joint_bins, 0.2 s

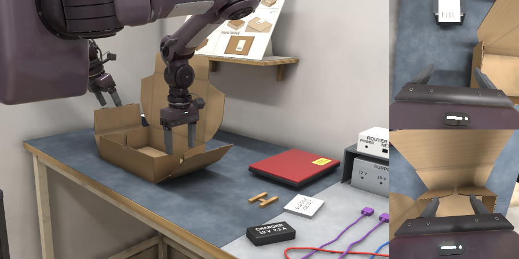R joints 98 17 -119 97 -63 3 82, 454 -52 888, 3 0 -100, -100 5 -3, 76. L joints 108 77 -122 118 -54 -17 -58, 487 328 950, 43 -3 -90, -6 -100 1, 99. Torso joints 766. Base. Camera -324 -821 1239, 71 65 -26, 68 -73 2

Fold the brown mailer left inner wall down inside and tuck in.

128 128 128 128 128 128 128 182 124 112 133 136 123 121 151 231 128 128 128 128
